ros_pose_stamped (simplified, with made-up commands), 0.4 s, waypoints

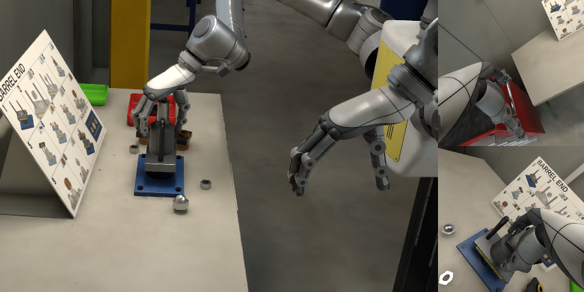R 624 -36 126, 2 -2 -100, 97 26 1, 64, tips 12 11 134, 25 90 135, 7 91 136, -11 43 71. L 417 531 319, 0 0 -100, -100 0 0, 104, tips 9 10 133, 25 -112 135, 7 -113 135, -11 -113 131. Base. Camera 725 1292 750, -16 -88 -44, -99 13 8
right_pose: {position: {x: 0.6236, y: -0.0359, z: 0.1259}, orientation: {x: 0.609, y: 0.793, z: -0.001, w: 0.012}}
right_gripper: {position: 0.0636}
right_thumb: {thumb_x: 0.0121, thumb_y: 0.0108, thumb_z: 0.1339}
right_index: {index_x: 0.0254, index_y: 0.0905, index_z: 0.1355}
right_middle: {middle_x: 0.0072, middle_y: 0.0908, middle_z: 0.1357}
right_ring: {ring_x: -0.0107, ring_y: 0.0433, ring_z: 0.0710}
left_pose: {position: {x: 0.4171, y: 0.5308, z: 0.3190}, orientation: {x: 0.707, y: -0.707, z: 0.000, w: 0.001}}
left_gripper: {position: 0.1037}
left_thumb: {thumb_x: 0.0088, thumb_y: 0.0099, thumb_z: 0.1331}
left_index: {index_x: 0.0249, index_y: -0.1125, index_z: 0.1348}
left_middle: {middle_x: 0.0065, middle_y: -0.1126, middle_z: 0.1353}
left_ring: {ring_x: -0.0114, ring_y: -0.1133, ring_z: 0.1313}
base: {forward: 0.0000, left: 0.0000, turn_left: 0.000}

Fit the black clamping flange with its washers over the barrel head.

right_pose: {position: {x: 0.6226, y: -0.0415, z: 0.2101}, orientation: {x: 0.599, y: 0.801, z: -0.001, w: 0.001}}
right_gripper: {position: 0.0637}
right_thumb: {thumb_x: 0.0122, thumb_y: 0.0105, thumb_z: 0.1339}
right_index: {index_x: 0.0254, index_y: 0.0914, index_z: 0.1355}
right_middle: {middle_x: 0.0071, middle_y: 0.0910, middle_z: 0.1357}
right_ring: {ring_x: -0.0107, ring_y: 0.0433, ring_z: 0.0711}
left_pose: {position: {x: 0.4169, y: 0.5309, z: 0.3192}, orientation: {x: 0.707, y: -0.707, z: 0.000, w: 0.002}}
base: {forward: 0.0000, left: 0.0001, turn_left: 0.000}
